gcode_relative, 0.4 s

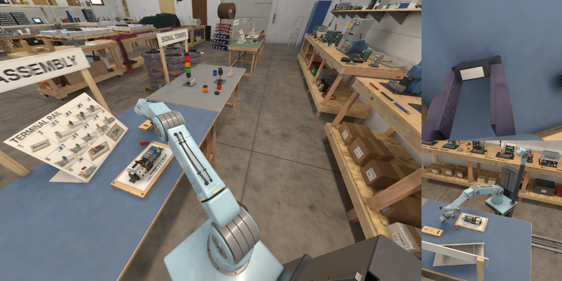R 775 -97 915, 13 -44 -89, -96 -27 0, 31. Base. Camera 5 133 1465, 58 -46 -67, -62 -78 0

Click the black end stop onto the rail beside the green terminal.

G91 G1 X-16.2 Y13.5 Z27.5 A8.5 B-3.9 C-18.1 S0.8
